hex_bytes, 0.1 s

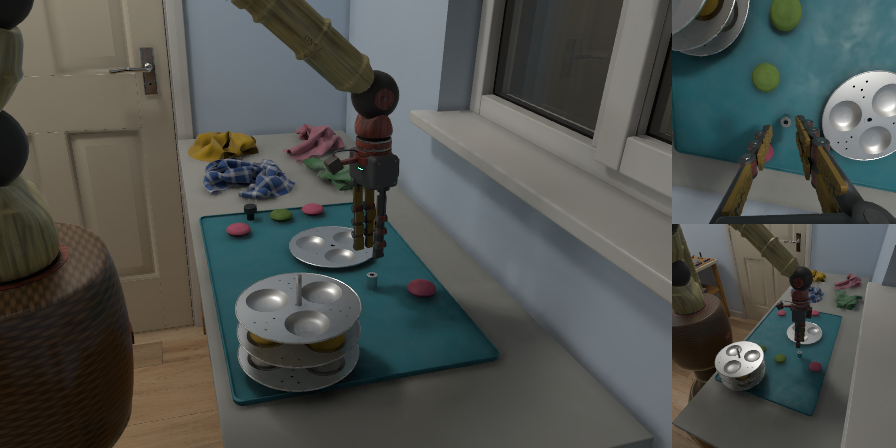R 80 511 988, 3 100 -5, -48 5 88, 36. Base. Camera 617, 1 43 90, 100 -3 0

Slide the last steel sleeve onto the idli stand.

7F27F984A7E87FF7F9BA2800800800
